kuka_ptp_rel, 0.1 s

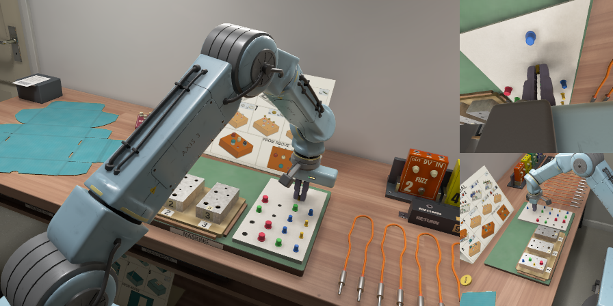R joints 20 47 1 85 -15 57 -35, 616 -200 906, 1 1 -100, 0 -100 -1, 5. Torso joints 520. Base. Camera -200 -325 1441, 82 32 -47, 39 -92 6

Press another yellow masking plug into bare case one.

PTP_REL {A1 -0.14, A2 -0.89, A3 -0.04, A4 0.11, A5 -0.24, A6 0.90, A7 -0.18}
GRIP(0.0)
